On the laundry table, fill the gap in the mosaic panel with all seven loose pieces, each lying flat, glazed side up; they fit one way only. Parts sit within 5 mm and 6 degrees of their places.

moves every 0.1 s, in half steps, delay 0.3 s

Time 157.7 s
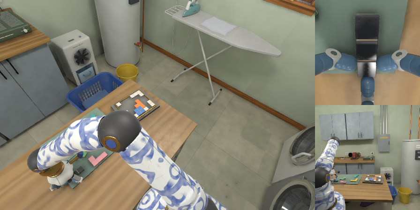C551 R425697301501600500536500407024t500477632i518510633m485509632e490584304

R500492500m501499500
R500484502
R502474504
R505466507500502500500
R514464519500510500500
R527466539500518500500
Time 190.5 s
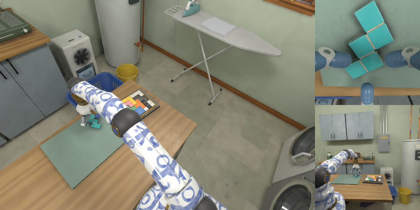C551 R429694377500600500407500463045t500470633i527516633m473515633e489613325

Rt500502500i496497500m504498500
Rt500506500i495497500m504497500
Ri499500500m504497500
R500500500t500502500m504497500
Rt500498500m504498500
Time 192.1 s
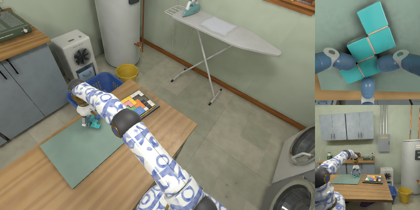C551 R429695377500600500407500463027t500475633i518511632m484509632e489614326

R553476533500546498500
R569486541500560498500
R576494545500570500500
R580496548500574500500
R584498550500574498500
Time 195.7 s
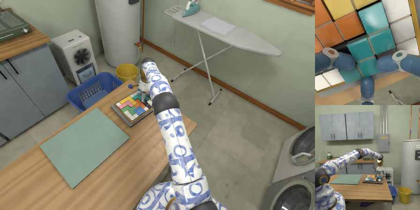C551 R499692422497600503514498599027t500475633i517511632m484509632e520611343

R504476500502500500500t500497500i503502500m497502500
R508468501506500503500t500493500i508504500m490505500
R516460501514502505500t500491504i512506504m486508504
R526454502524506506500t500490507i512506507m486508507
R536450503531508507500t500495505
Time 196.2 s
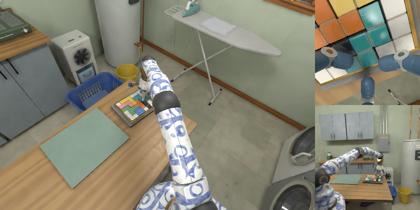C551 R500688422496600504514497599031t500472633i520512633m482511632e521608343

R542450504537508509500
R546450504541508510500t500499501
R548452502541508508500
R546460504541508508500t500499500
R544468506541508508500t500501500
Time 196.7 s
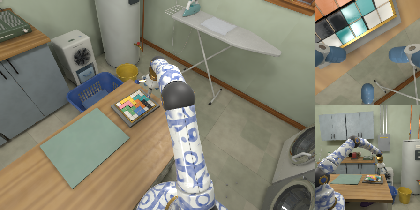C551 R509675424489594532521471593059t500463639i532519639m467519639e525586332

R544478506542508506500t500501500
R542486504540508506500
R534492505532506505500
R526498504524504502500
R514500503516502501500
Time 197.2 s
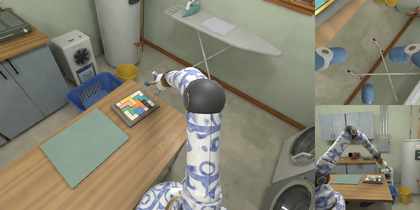C551 R523665426487571569532437571059t500462640i533519640m467519639e541570320

R506500501
R502500500
hold
hold
hold
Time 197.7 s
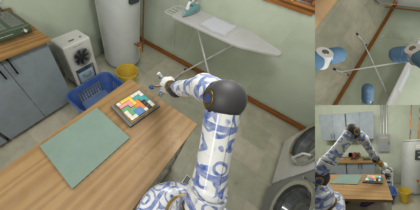C551 R526664427488562577534430562059t500463640i533519640m467519639e550570320

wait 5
R500500500502502500500
hold
R500500500500500500500
hold
hold
hold
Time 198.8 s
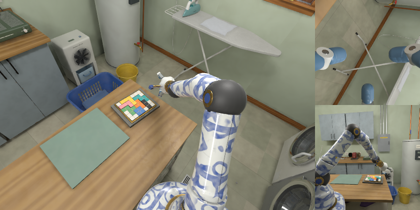C551 R526665427488562578535429561059t500463640i533519640m467519639e550571321

hold
hold
hold
hold
hold
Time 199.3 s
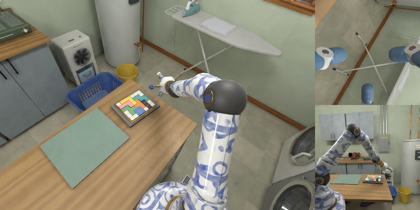C551 R526665427488562578535429562059t500463640i533519640m467519639e550571321

done
